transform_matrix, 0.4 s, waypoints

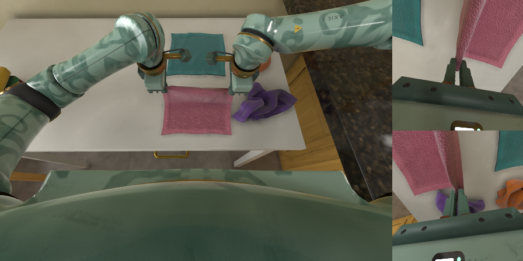R 453 -121 880, 17 -1 -99, 99 0 17, 6. L 460 109 882, 18 0 -98, -98 0 -18, 10. Base. Head 0 69. Camera 145 0 1292, 36 0 -93, 0 -100 0
right matrix: 0.002 0.986 0.169 0.453 1.000 -0.001 -0.006 -0.121 -0.006 0.169 -0.986 0.880; gripper: 0.006
left matrix: 0.004 -0.983 0.184 0.460 -1.000 -0.005 -0.002 0.109 0.003 -0.184 -0.983 0.882; gripper: 0.010
base: 0.000 0.000 0.000
head: 0.002 1.200

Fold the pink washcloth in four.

right matrix: 0.002 0.968 0.250 0.400 1.000 0.000 -0.010 -0.121 -0.010 0.250 -0.968 0.862; gripper: 0.007
left matrix: 0.005 -0.983 0.184 0.407 -1.000 -0.005 -0.001 0.111 0.002 -0.184 -0.983 0.865; gripper: 0.006
head: -0.002 1.195
